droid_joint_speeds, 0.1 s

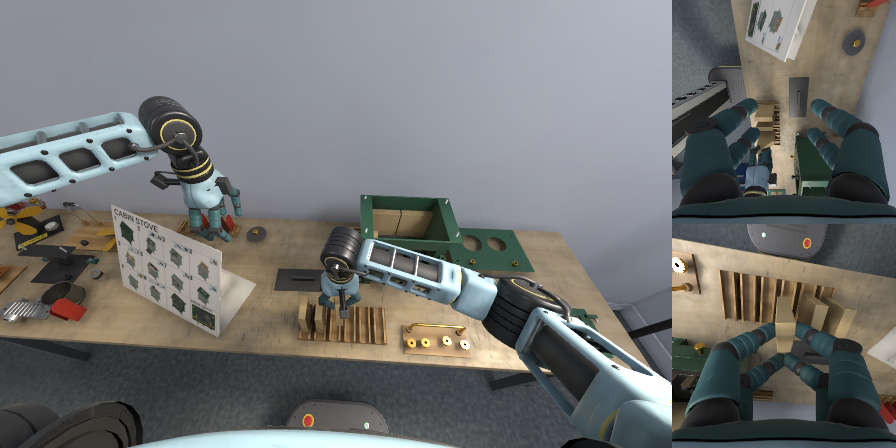R joints 49 15 -77 96 -129 94 156, 381 14 192, 0 2 -100, -16 99 2, 13, tips 19 -13 130, 19 16 131, -19 5 128, -19 -4 127. L joints 108 62 -106 109 -82 87 45, 454 270 386, 0 0 -100, 100 0 0, 55, tips 18 36 131, 19 -35 131, -19 -36 131, -19 36 131. Torso joints 851. Base. Camera 131 7 787, 64 4 -77, 6 -100 0

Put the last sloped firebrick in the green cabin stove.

[0.40, 0.19, 0.15, 0.08, 0.52, 0.16, -1.36, 1.00, 0.000, 0.000, 0.000, 0.000, 0.000, 0.000, 0.000, 0.000, 0.000, 0.000, 0.000, 0.000, 0.00, 0.01, 0.00, 0.00, 0.00, 0.00, 0.00, 0.51, 0.000, 0.000, 0.000, 0.000, 0.000, 0.000, 0.000, 0.000, 0.000, 0.000, 0.000, 0.000, 0.000, 0.000, 0.000, 0.00]
